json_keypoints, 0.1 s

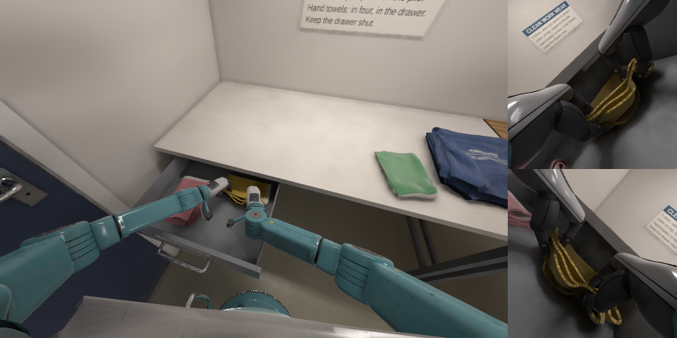R 520 45 705, 37 2 -93, 93 6 38, 5, tips 15 29 125, 21 50 126, 5 49 127. L 547 159 705, 31 -20 -93, -78 50 -37, 5, tips 17 -33 125, 22 -53 126, 7 -53 126. Base. Head 5 50. Camera 147 7 1350, 64 6 -76, 9 -100 0
{"right": {"points": [474.9, 42.7, 816.3, 508.2, 44.8, 700.3, 531.5, 46.2, 709.8], "thumb": [15.4, 29.2, 125.5], "index": [21.1, 49.9, 125.5], "middle": [4.9, 48.9, 126.5]}, "left": {"points": [509.2, 183.0, 816.0, 537.3, 165.0, 700.0, 556.6, 152.5, 709.3], "thumb": [16.8, -32.9, 125.0], "index": [21.7, -52.5, 126.3], "middle": [7.4, -53.0, 125.9]}, "base": [0.0, 0.0, 0.000], "head": [0.088, 0.872]}

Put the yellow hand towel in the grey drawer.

{"right": {"points": [476.3, 40.9, 814.3, 512.0, 42.9, 699.3, 530.5, 44.0, 706.8], "thumb": [19.4, 69.2, 107.5], "index": [18.1, 26.9, 113.5], "middle": [4.9, 36.9, 118.5]}, "left": {"points": [509.7, 183.4, 813.2, 539.3, 164.7, 697.9, 555.1, 154.5, 705.4], "thumb": [19.8, -68.9, 108.0], "index": [18.7, -28.5, 114.3], "middle": [5.4, -41.0, 118.9]}, "base": [0.0, -0.1, 0.000]}
